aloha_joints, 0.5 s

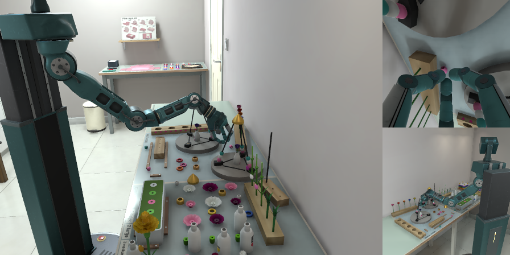R joints -43 39 68 -30 -59 -116, 569 419 67, 24 37 -90, -97 17 -19, 5, tips 0 -11 152, 12 7 153, -7 4 152. Torso joints 626. Base. Camera 951 -783 620, -39 85 -36, 91 41 -3
[-0.758, 0.679, 1.190, -0.519, -1.036, -2.021, 0.03, 0.000, -0.011, 0.152, 0.012, 0.007, 0.153, -0.007, 0.004, 0.152, 0.626, 0.000, 0.000, 0.000]

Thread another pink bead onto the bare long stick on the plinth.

[-0.793, 0.641, 1.129, -0.471, -0.627, -2.460, 0.03, 0.000, -0.010, 0.152, 0.011, 0.007, 0.153, -0.007, 0.003, 0.151, 0.626, 0.000, 0.000, 0.000]
